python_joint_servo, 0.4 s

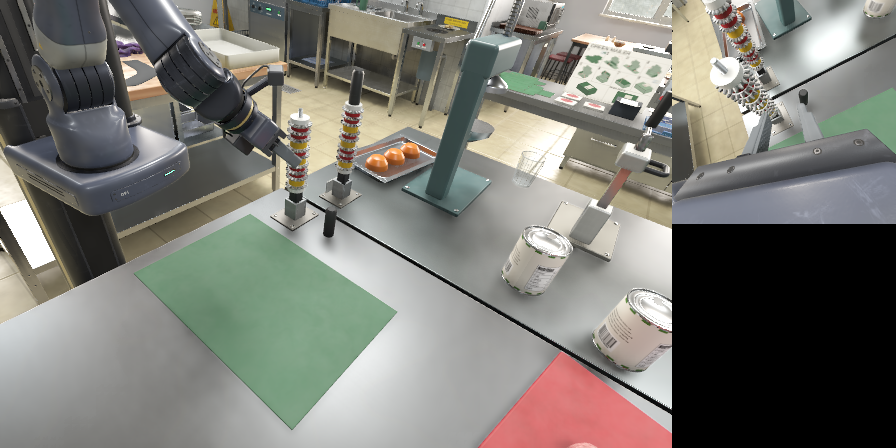R joints 8 28 98 55 56 70, 515 87 195, 27 65 -71, 92 -38 0, 39. Torso joints 495. Base. Camera 859 -420 512, -32 73 -61, 87 48 11
arm.servo_j([0.147, 0.489, 1.713, 0.965, 0.977, 1.228])
arm.gripper.move(0.039)
torso.move(0.495)
base.move(0.000, 0.000, 0.000)

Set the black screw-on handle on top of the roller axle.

arm.servo_j([0.069, 0.789, 1.412, 0.894, 1.123, 1.110])
arm.gripper.move(0.036)
